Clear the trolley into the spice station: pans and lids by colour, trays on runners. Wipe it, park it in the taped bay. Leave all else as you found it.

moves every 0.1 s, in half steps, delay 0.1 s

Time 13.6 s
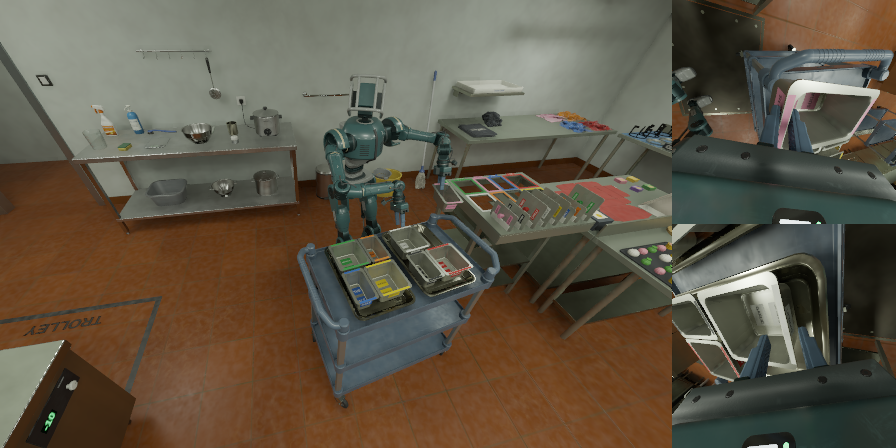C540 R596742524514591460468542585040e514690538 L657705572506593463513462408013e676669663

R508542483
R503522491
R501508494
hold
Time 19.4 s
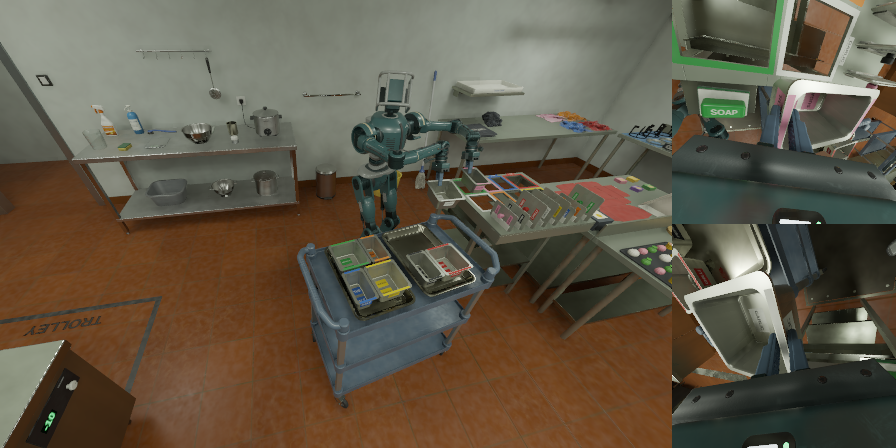C540 R661705582506593463484537592013e589660572 L720705623506593463515462409013e720666718

B499539502
B499539502
B500539502
B500539502
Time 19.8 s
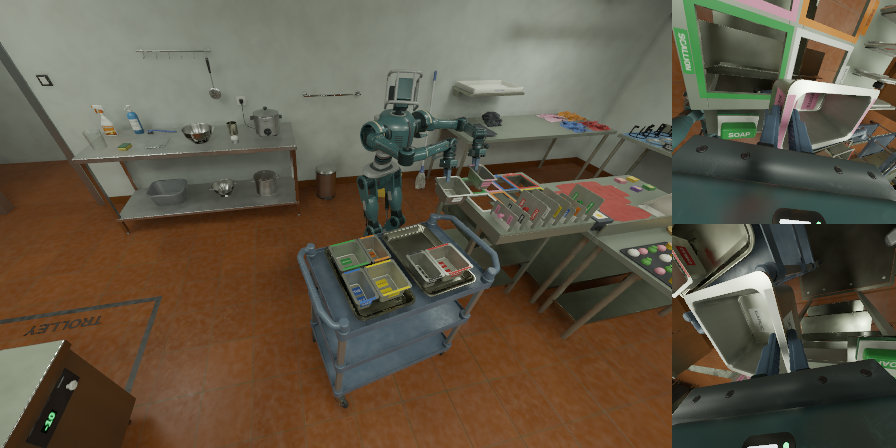C540 R676705592506593463483537591013e604660582 L735705634506593463516462409013e734666729

B500538502
B500538502
B500538502
B499538502
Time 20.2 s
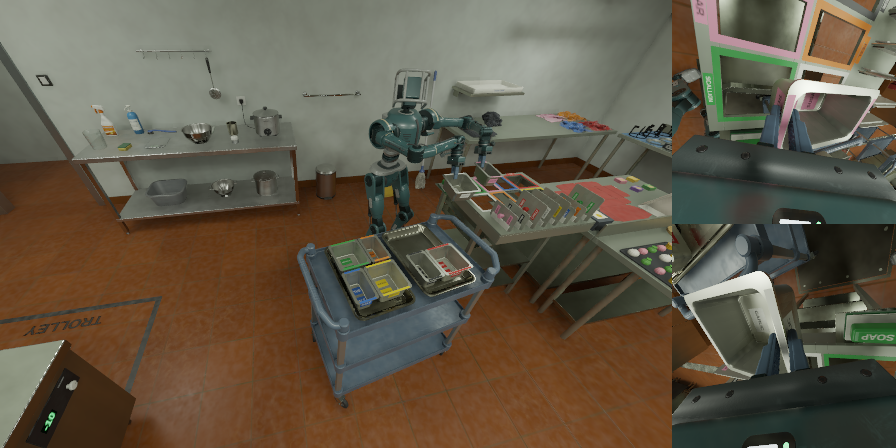C540 R689705601506593463483537591013e615660589 L748705643506593463517462409013e744666737

B499537502
B500536502
B500535502
B500533502
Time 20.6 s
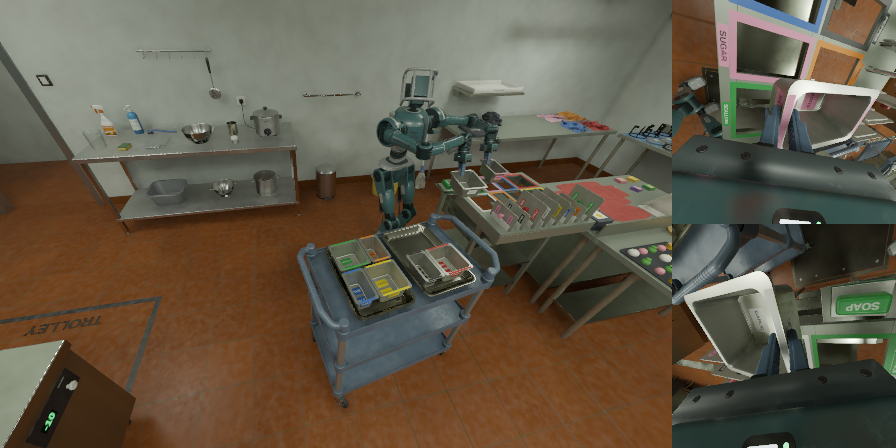C540 R705705612506593464482537591013e633660601 L763705655506593463517462409013e761666749

B500531502
B500530502
B500529501
B500528501
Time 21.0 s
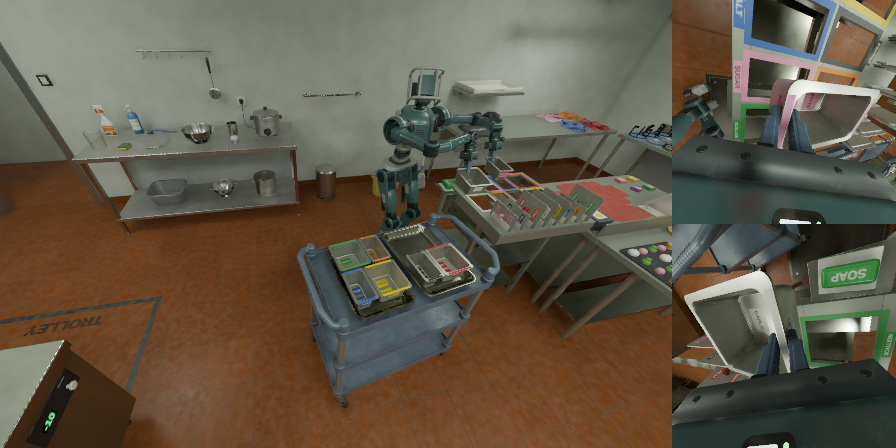C540 R715705619507593464482537591013e642660607 L773705662507593463518462409013e769666756

B500526501
B500523502
B499521501
B499519501
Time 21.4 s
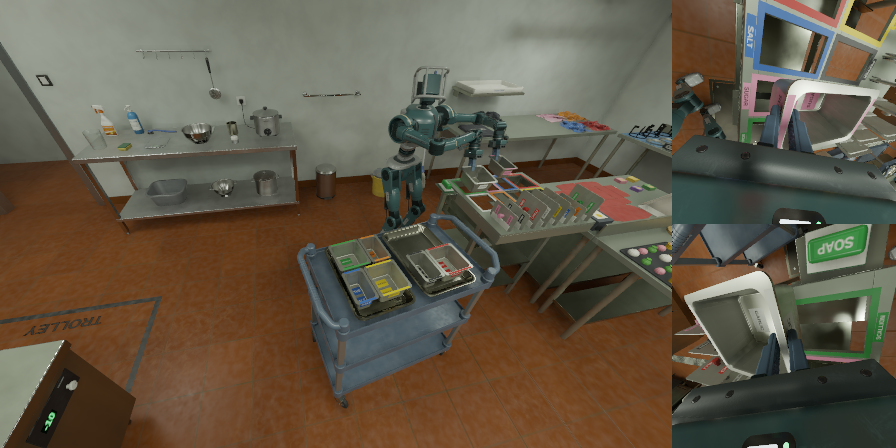C540 R724705626507593464481537591013e652660614 L783705669507593463518462409013e778666763

B500517501
B500515501
B500512500
B500510500
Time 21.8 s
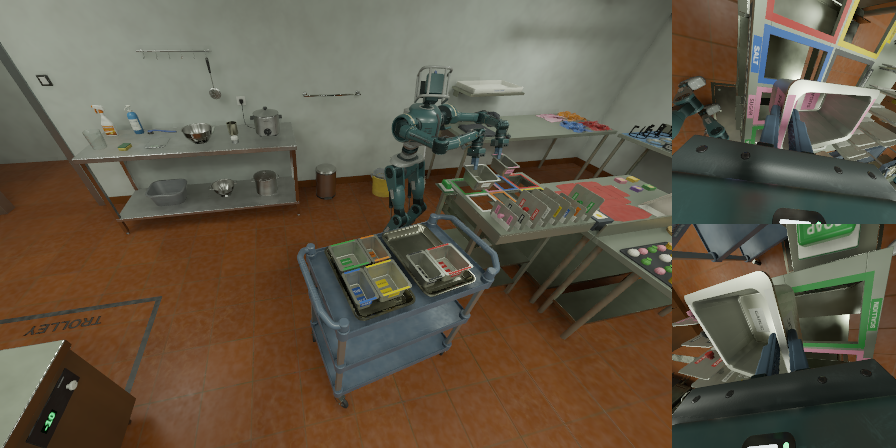C540 R731705631507593464481537591013e659660618 L789705674507593463518462409013e785666768

B500507501
B500505501
hold
hold
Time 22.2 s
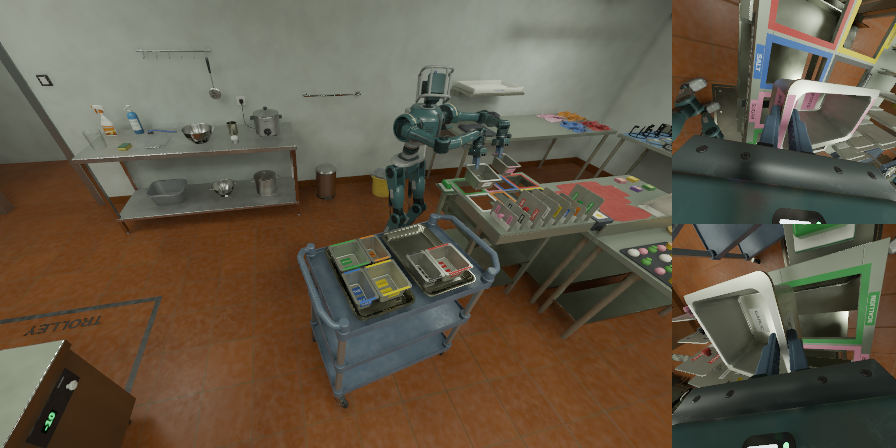C540 R733705632507593464481537591013e662660620 L791705676507593463518462409013e787666770

hold
hold
hold
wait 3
R515516469
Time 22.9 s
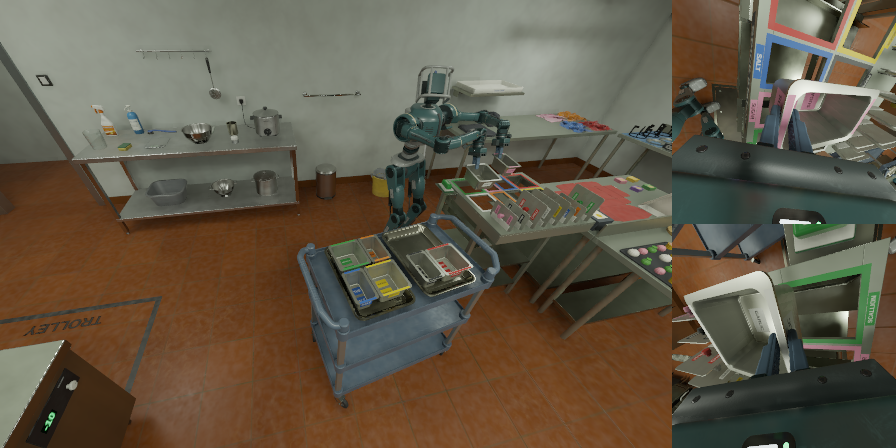C540 R733705632507593464481537591013e662660620 L791705676507593463518462409013e787666770

R533534436
R538540423
R537540424499502498500
R535544432
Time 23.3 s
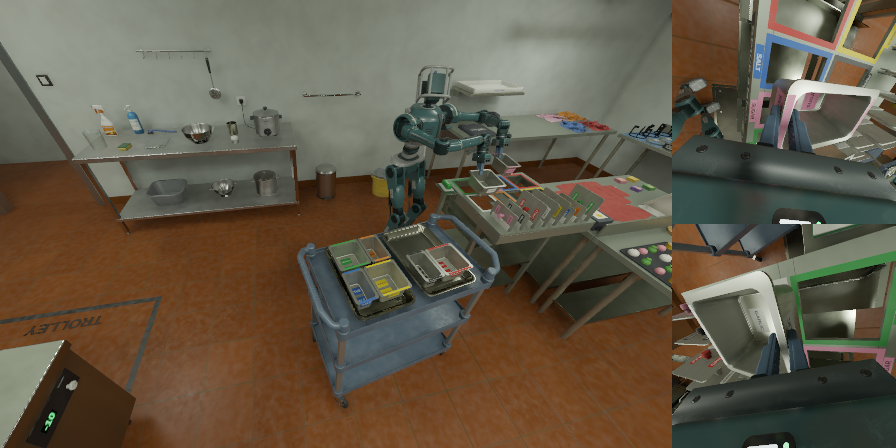C540 R738711621507593464481537591013e662663621 L791705676507593463518462409013e787666770

R530552443
R518564469
R506570494
R498574508e499532506
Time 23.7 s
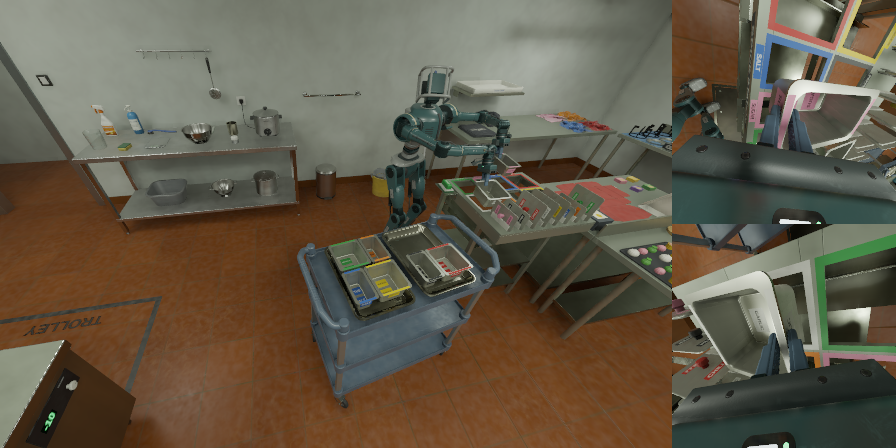C540 R744723609506593464482537591013e666669624 L791705676507593463518462409013e787666770

R498570511499500498500e499528506
R500548507
R500524504500500500529
hold
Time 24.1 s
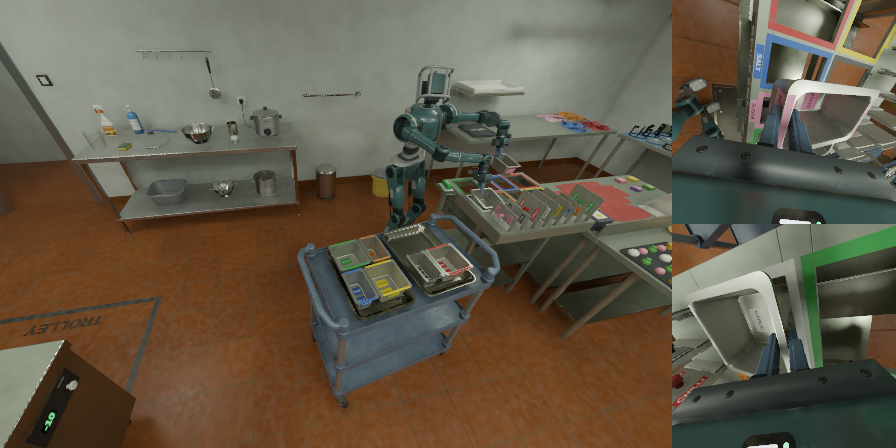C540 R744738610507593464482537591013e666676625 L791705676507593463518462409013e787666770

hold
hold
R499500498
hold
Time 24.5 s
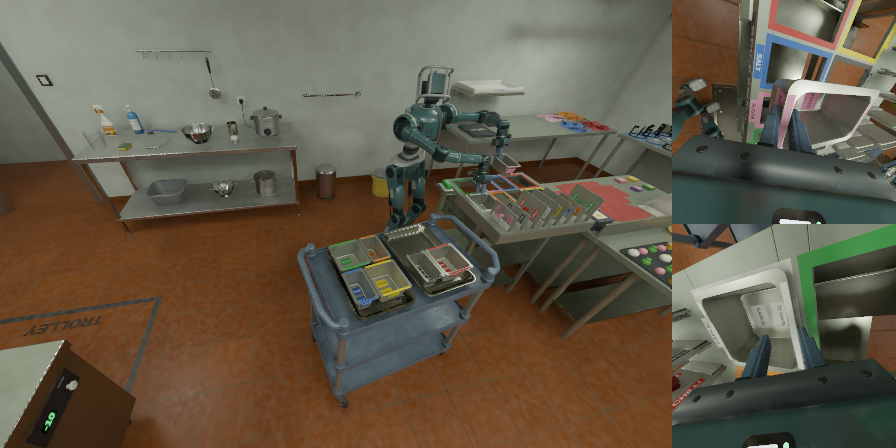C540 R744739611507593464482537591042e666676626 L791705676507593463518462409013e787666770

R499498503
R499484506
R497468509
R496462512
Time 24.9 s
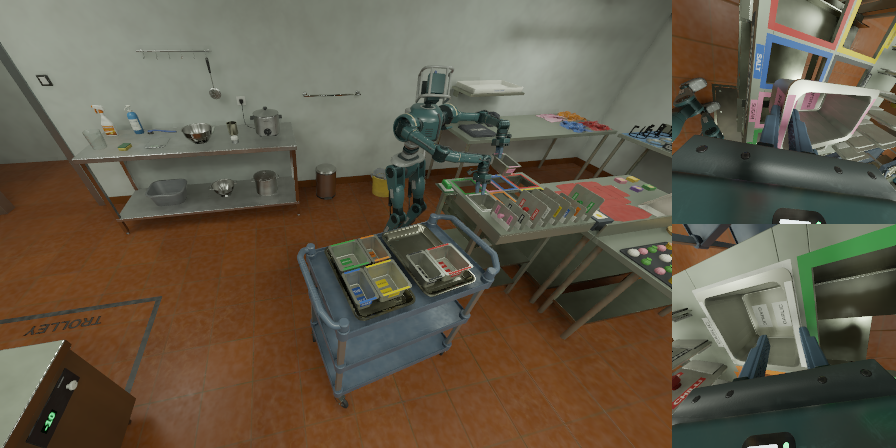C540 R744738611507593464482537591042e666676625 L791705676507593463518462409013e787666770

R497458514
R495440518
R487422520500496500500
R464434499499484498500
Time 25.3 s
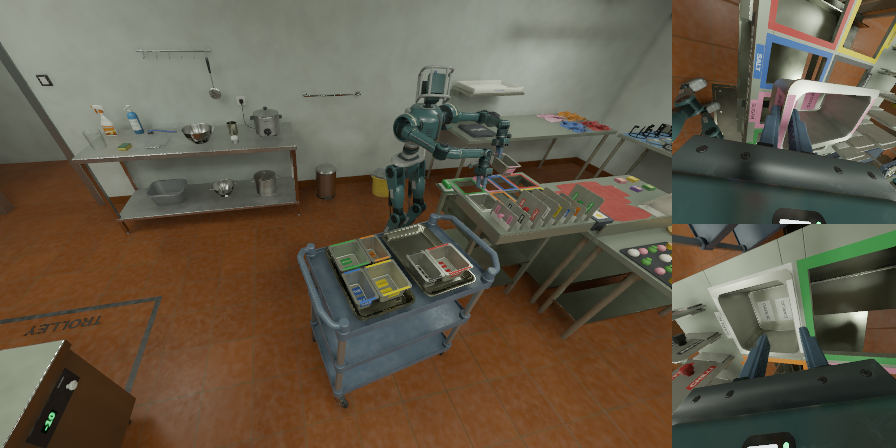C540 R743725615507593464481537591042e664669623 L791705676507593463518462409013e787666770

R441456471497474499500e429472453
R428478451497468499500
R426492445499464498500
R428498444500464500500
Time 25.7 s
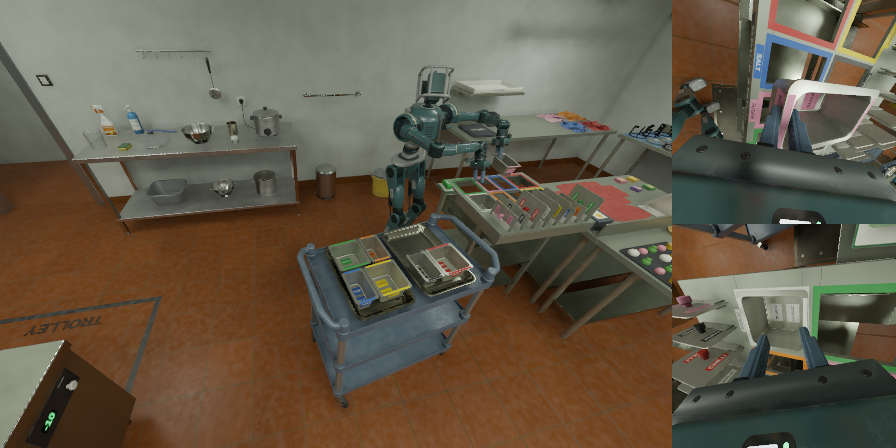C540 R732716610515592464466539586042e650665614 L791705676507593463518462409013e787666770

R427496442500464500500 L496498498
R426496445499464498500 L475500476
R426498445499464498500 L454500454
R425498443499462498500e398494497 L444502443
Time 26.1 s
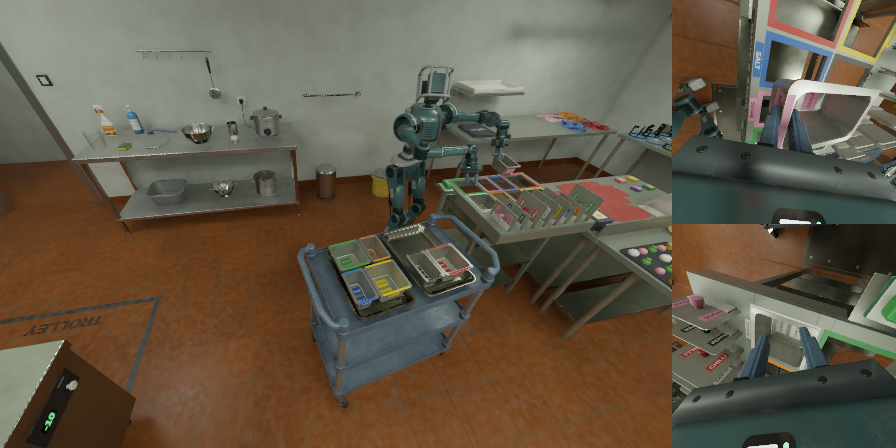C540 R713715596526592469442540571042e621666608 L787705672507593463519462409013e788667765

R426496445499462498500 L444502443
R430494447497464499500 L446500446
R436496453497468499500 L452500452500502500500
R459498469499480498500 L471502469
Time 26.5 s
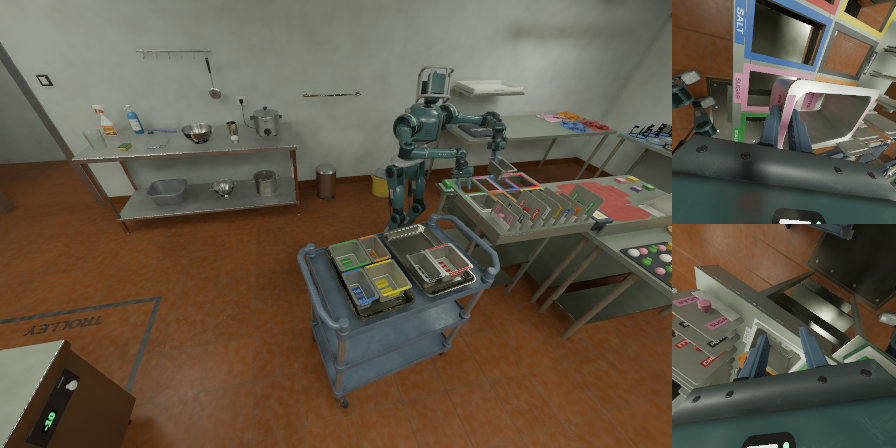C540 R697714584535591477425542552042e602665610 L775705660507593463518462409013e789670750

R482500488500492500500 L490500488
L499498498
hold
hold
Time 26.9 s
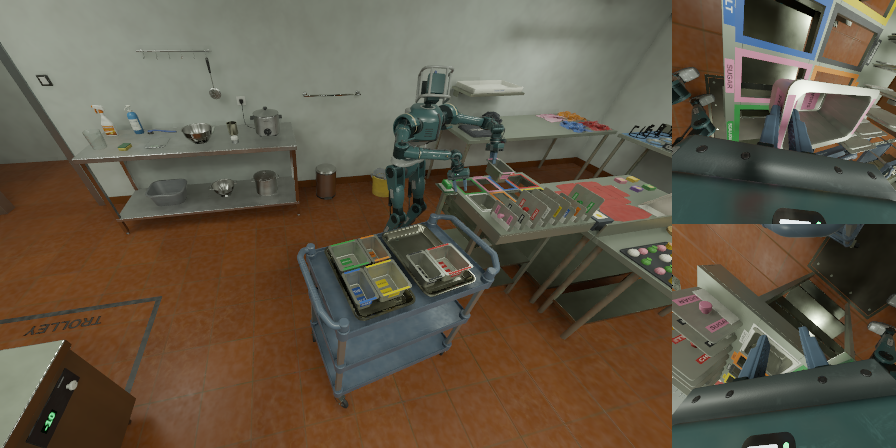C540 R693714581536591479422542546042e600665610 L773706657507593463518463409013e789670748

hold
hold
hold
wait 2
L499530517499498498500
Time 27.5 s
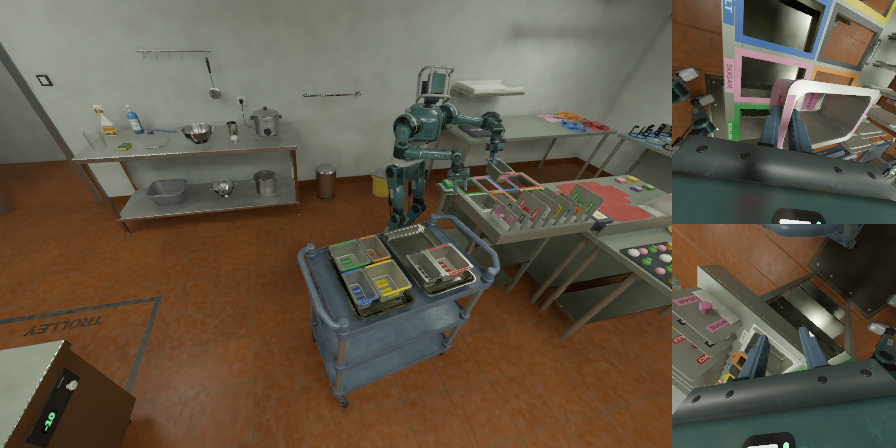C540 R693714581536591479422542547042e600665610 L772706657507593463518463409013e789670748

L497560533499496498500
R501498502 L496570534
L495570525500498500500
L496568517e496514519
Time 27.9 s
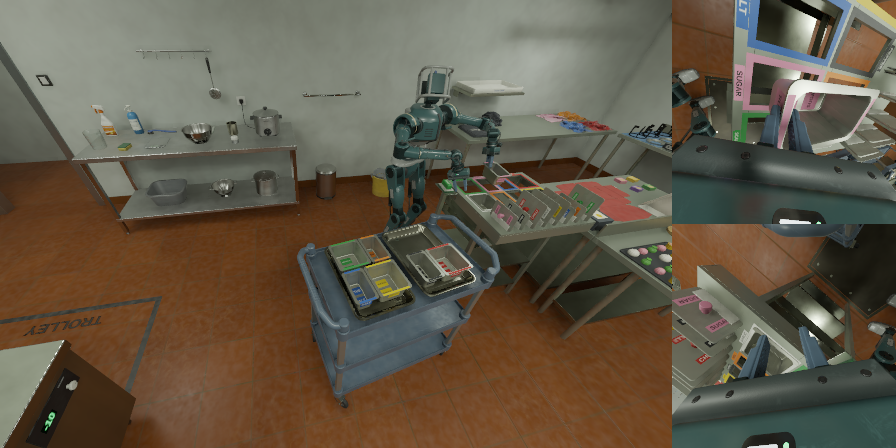C540 R693714581536591479422542547042e600665610 L772718663508593463519462409013e788675755

L498566511
R500502500 L499564510
L498562508
R500500500 L497542507
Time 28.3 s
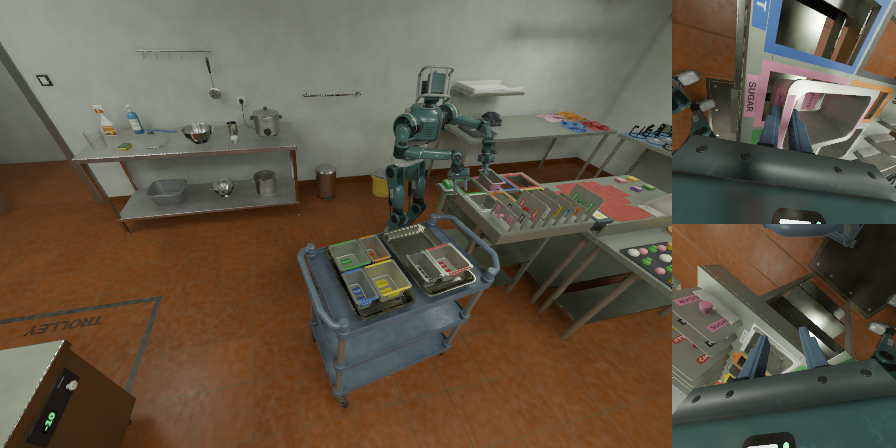C540 R693714581536591479422542547042e600665610 L772733665508593464520463409013e787679758

L498520504500500500529
hold
hold
hold
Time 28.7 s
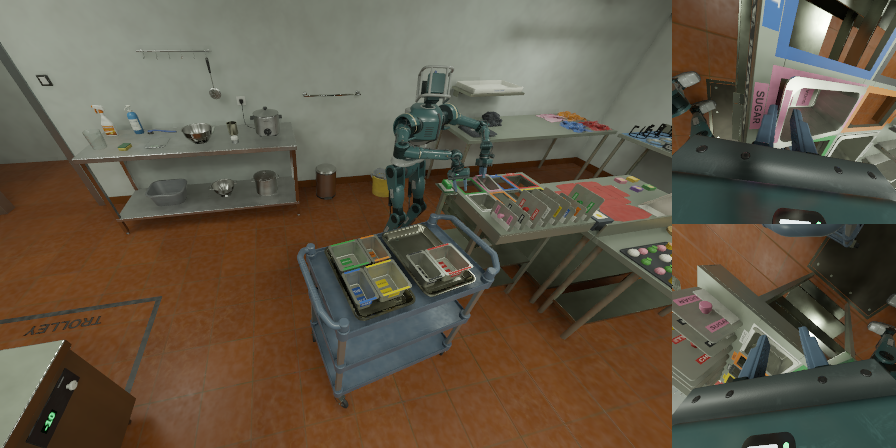C540 R693714581536591479422542547042e601665610 L771738666508593464520463409024e787680758

L500500500
hold
L500498500
L499484506
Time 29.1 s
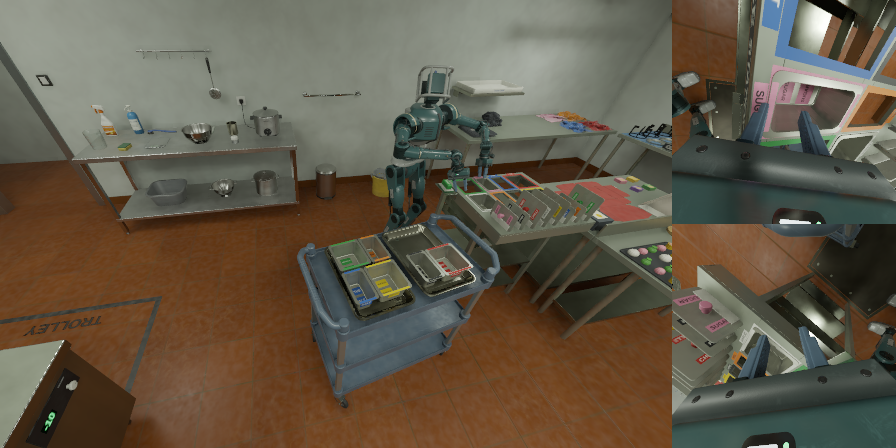C540 R693714581536591479422542547042e601665610 L771738666508593464520463409042e787680758

L498468511
L499462513
L498458511
L496442517
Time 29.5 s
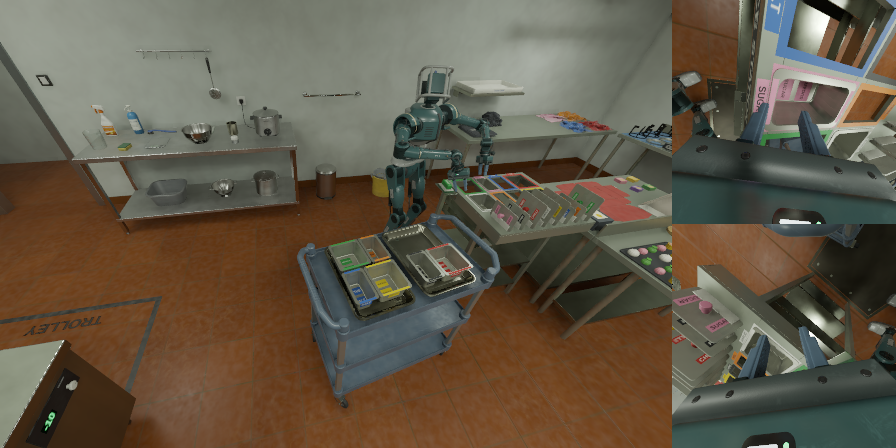C540 R693714581536591479422542547042e601665610 L771732668508593464520463409042e787677760

L494424516500496500500
L494438487499480498500
L498462453497466499500
L499484432497460499500e502506415
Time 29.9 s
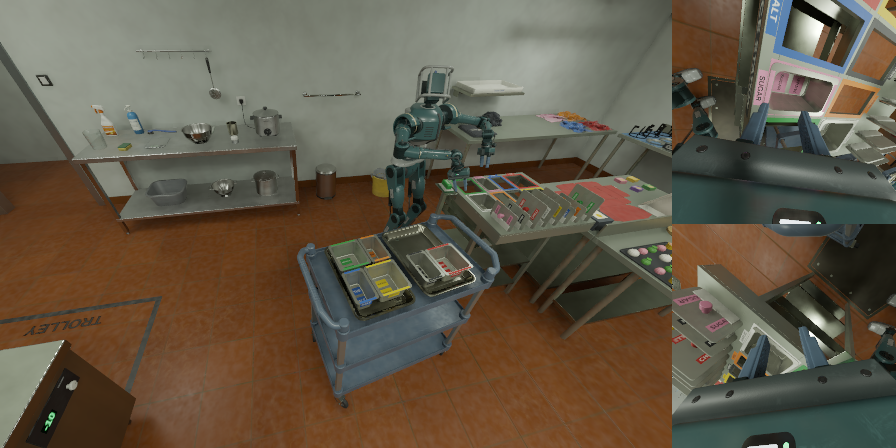C540 R693714582536591478422542547042e601665610 L770718669511593464525462411042e788673760

L499498425499458498500e496508402
L498504423499458498500
L499504425498458497500
L499502425498458497500
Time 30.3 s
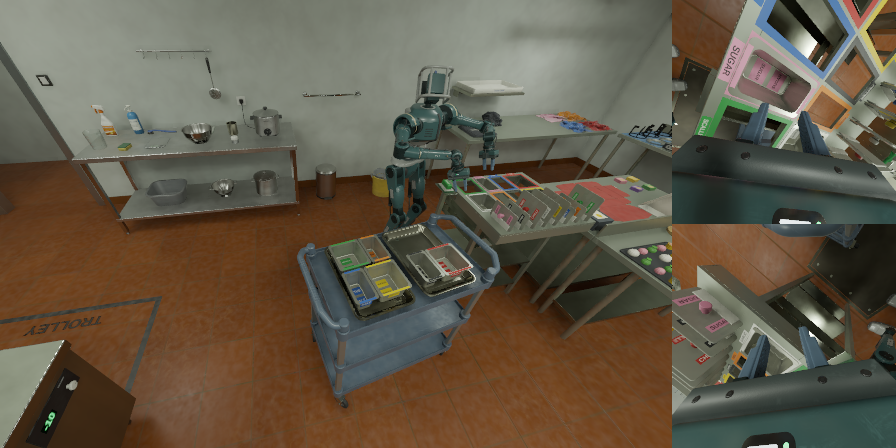C540 R693714581536591479422542547042e601665610 L769717651524592469555461426042e786676734

L499504425496458498500
L499504429496460498500
L498504435498462497500
L497502459499476498500
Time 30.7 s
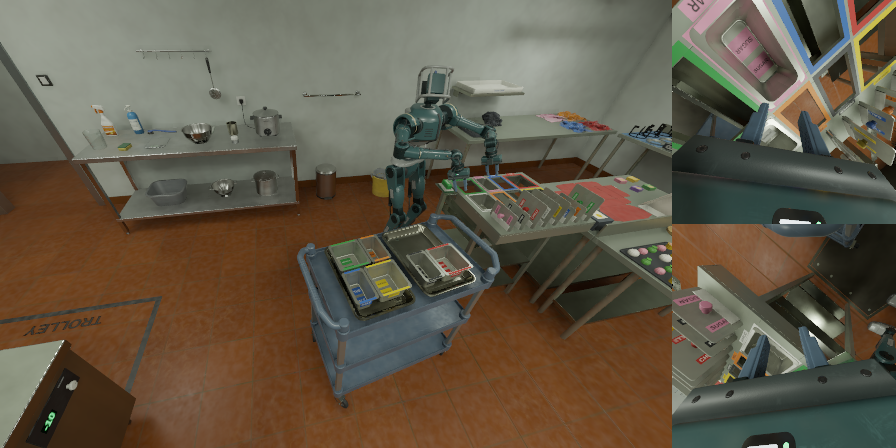C540 R693714581536591479422542547042e601665610 L769717635534591477575458448042e778677714

L500500486
hold
L500500500
L499500498500500500500
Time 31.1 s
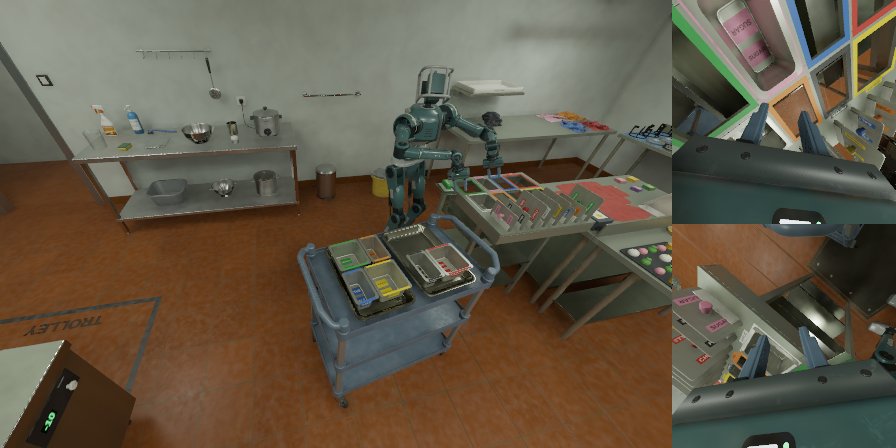C540 R693714581536591479422542547042e601665610 L769718631536591479578458453042e777677712

hold
hold
hold
B500499497
B500494486
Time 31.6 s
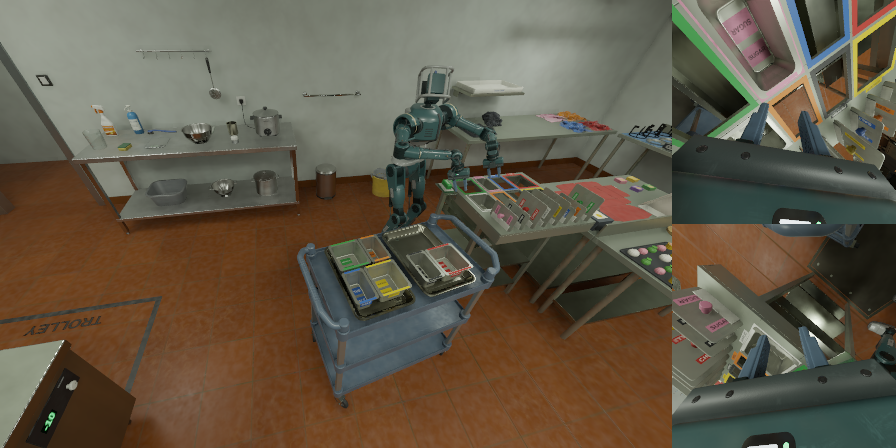C540 R693714581536591479422542547042e601665610 L769718631536591479578458454042e777677712

B500487472
B500480458
B500475447
B499472437
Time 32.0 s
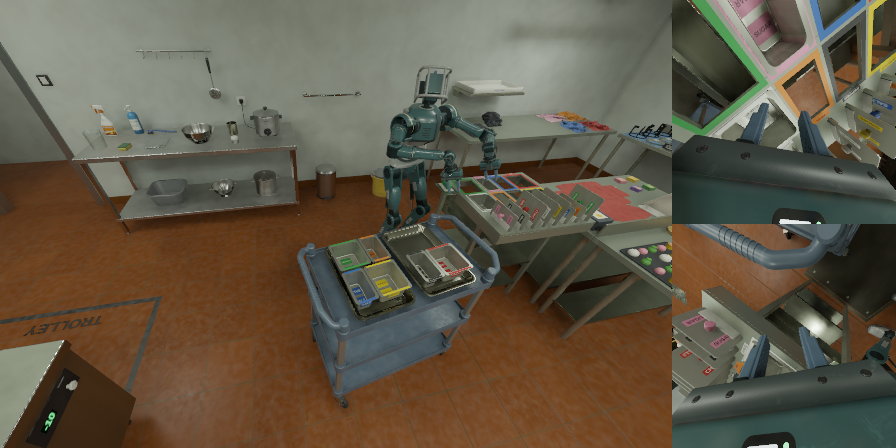C540 R678714576534591476426542553042e587665612 L757718620534591476574458448042e771677700

B499469432
B499468429
B499468430
B499470433
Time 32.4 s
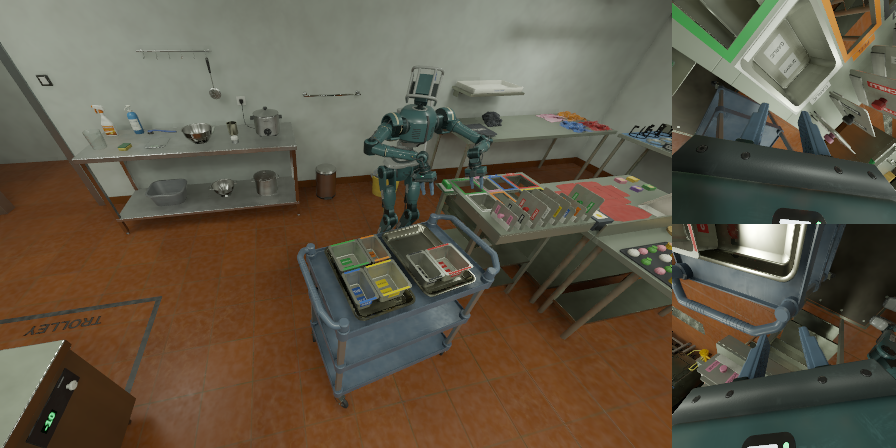C540 R628714568528591468440542568042e544665626 L715718592528591469560458432042e744677663

B499473442
B499478451
B499483462
B500490477
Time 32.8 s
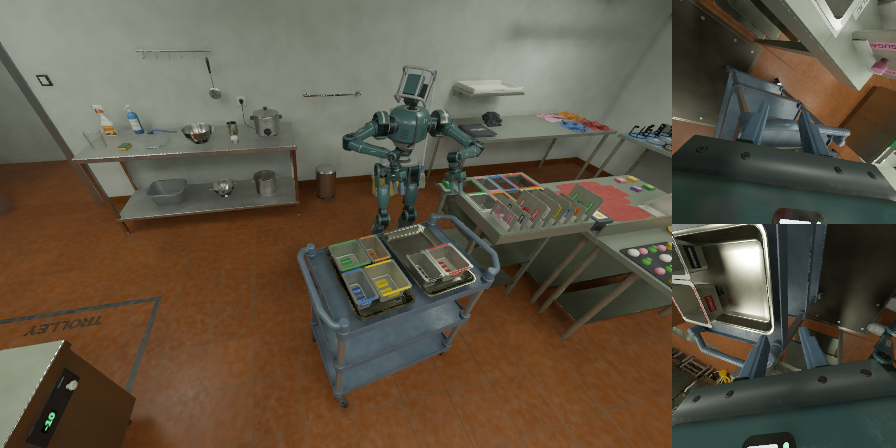C540 R594714569523591464452542577042e525665637 L684718579523591465548458423042e728677647

B501496491
B505497498
B511493498
B520487495
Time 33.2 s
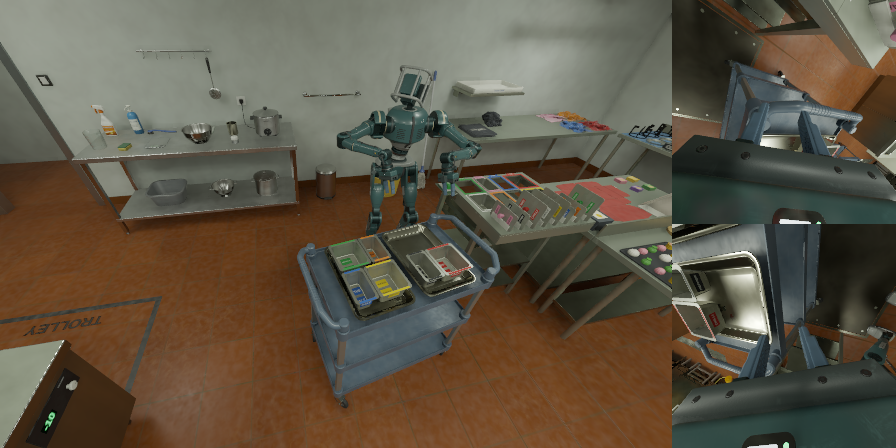C540 R585714570521591463455542579042e517665639 L675717575521591463545458421042e721677640

B528481492
B535476489
B541472487
B546468486
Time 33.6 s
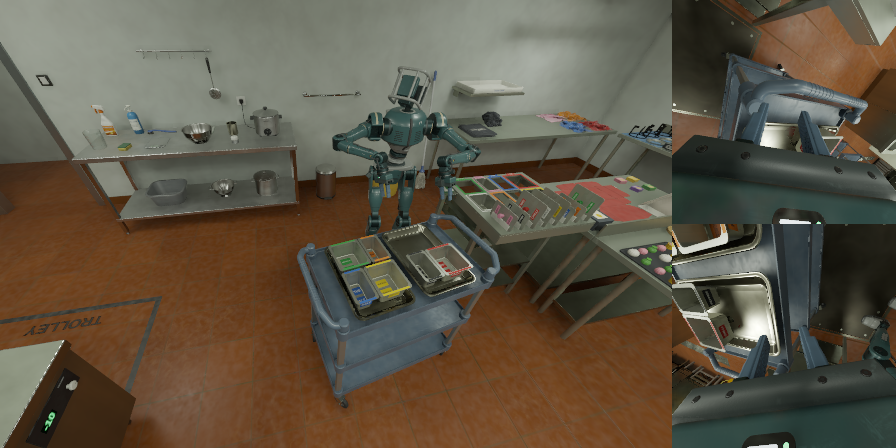C540 R575714559520591463457542580042e510665631 L666718562520591463543458420042e714677628

B549466486
B552465485
B552464484
B552464484
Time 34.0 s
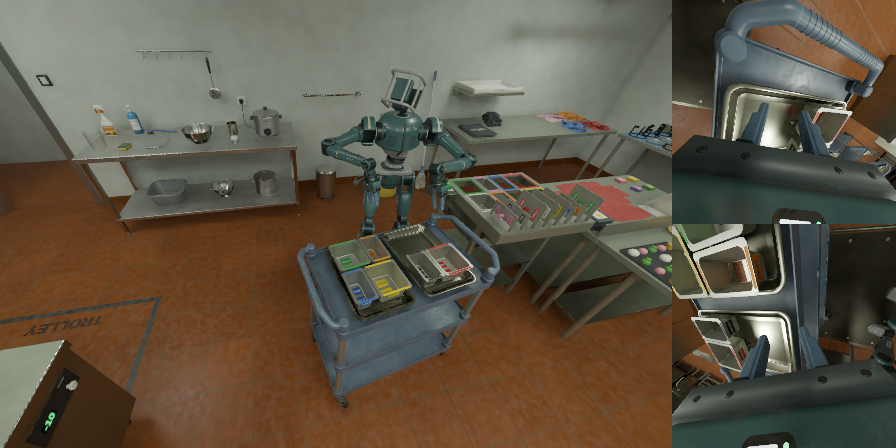C540 R555714538518591462461542582042e494665613 L646718538519591462539458418042e697677601

B551465485
B549467486
B544470487
B539473488
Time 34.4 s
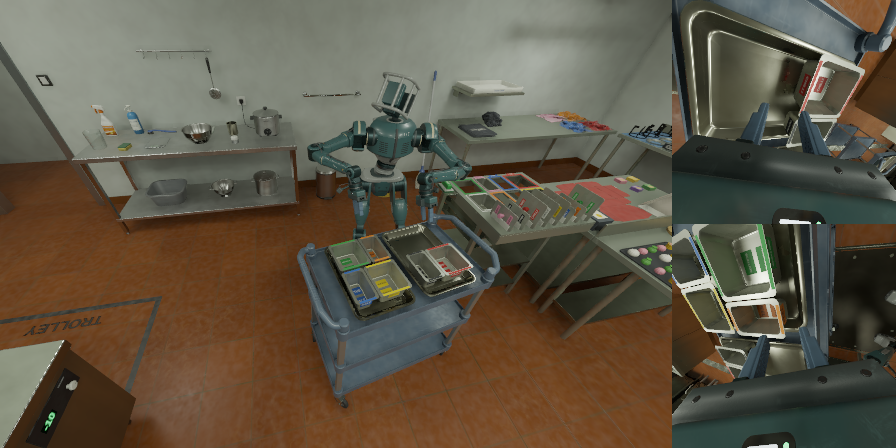C540 R531714515516591461465542584042e472665592 L622718510517591461535458416042e674677568

B533478490
B526483492
B519487495
B510493497
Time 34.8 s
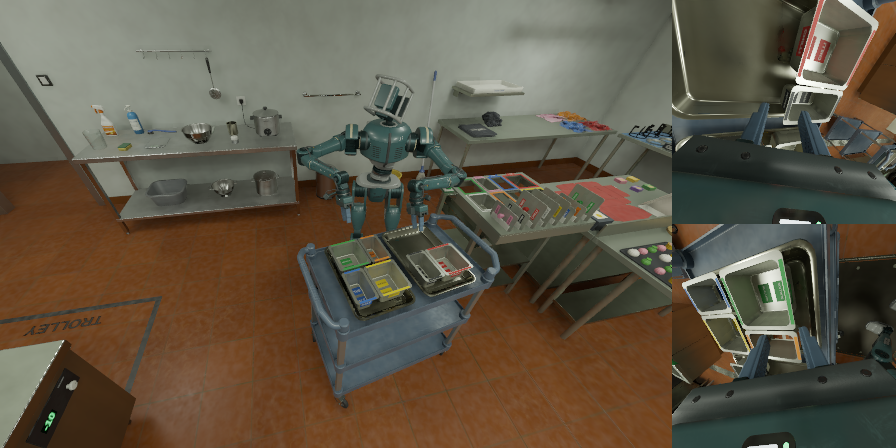C540 R518714504515591461467542585042e463665584 L609718497516591461533458415042e665677556

hold
hold
hold
hold
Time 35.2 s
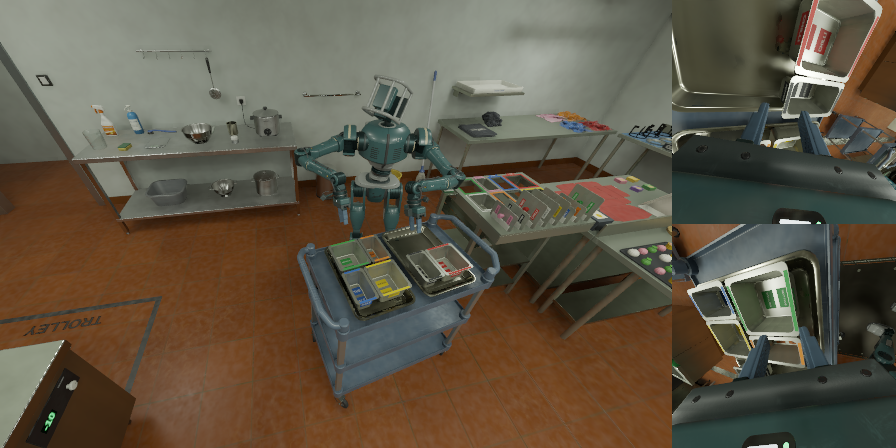C540 R516714502515591461468542585042e461665582 L606718494515591461532458415042e662677553

hold
hold
hold
R498534489500500500497 L499528479500500500497
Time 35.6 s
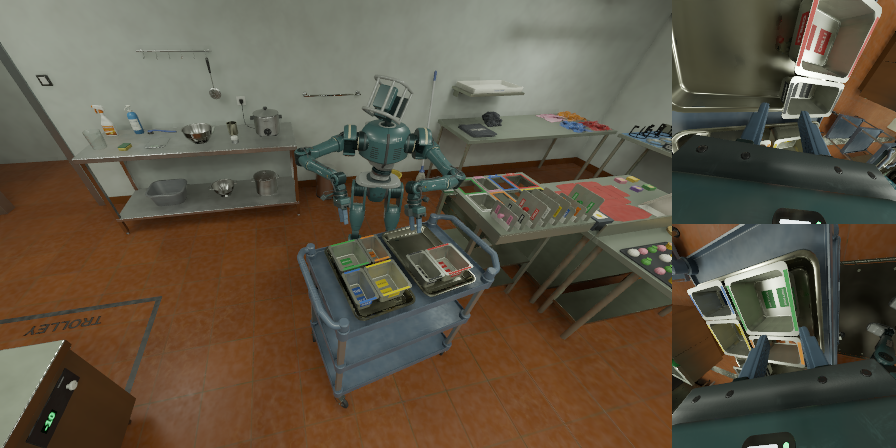C540 R516714502515591461468542585042e461665582 L606718494515591461532458415042e662677553

R494570480 L497558459
R494586475 L497568452500502500500
R495582477 L500566452
R498576478 L502562458
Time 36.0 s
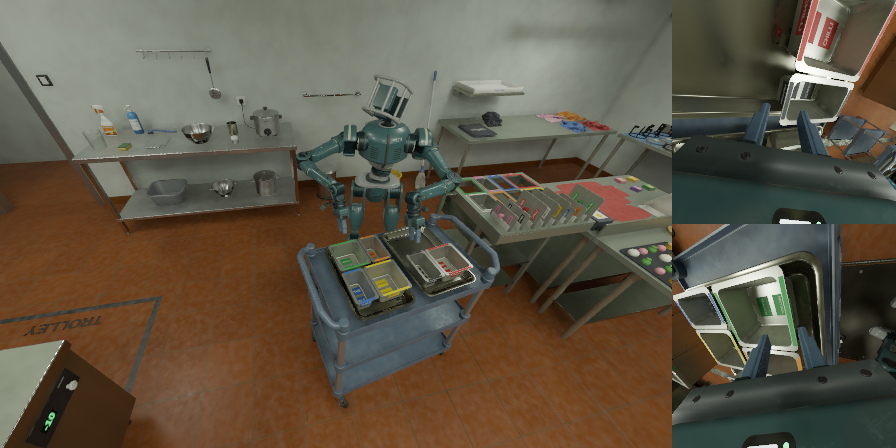C540 R515731498515591461468542585039e464672580 L606731484515591461532458415039e656682553

R499570477499502498500 L502560463
R504566476 L505558468
R506556477e525516479 L506552477
R508538483e519510485 L505536485498502501500
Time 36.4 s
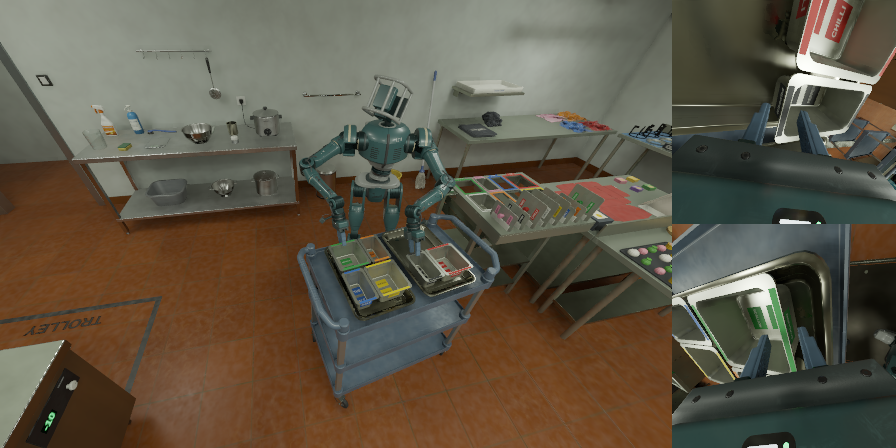C540 R515744493515591461469542585039e468678578 L607743478515591461532458415039e652686553

R505520490498500501500 L503520491
L502508496
hold
hold
